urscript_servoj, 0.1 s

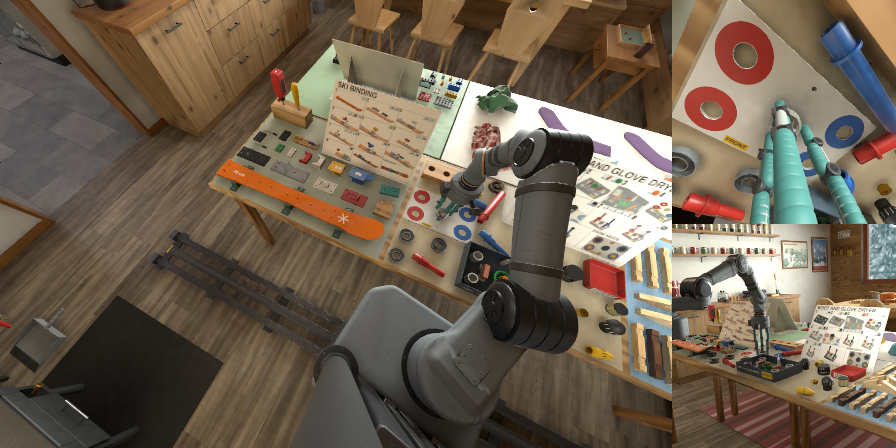R joints 16 -39 62 87 -9 35 -77, 599 118 20, 0 0 -100, 100 1 0, 47. Torso joints 816. Base. Camera -10 205 828, 35 25 -90, 58 -81 0
servoj([0.2824, -0.6776, 1.0797, 1.5263, -0.1607, 0.6173, -1.3386])
rq_move(162)
set_torso([0.816])
set_base([0.000, 0.000, 0.0000])

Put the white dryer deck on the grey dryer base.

servoj([0.2751, -0.6770, 1.0814, 1.5215, -0.1627, 0.6212, -1.3316])
rq_move(195)
set_base([0.000, 0.000, -0.0004])
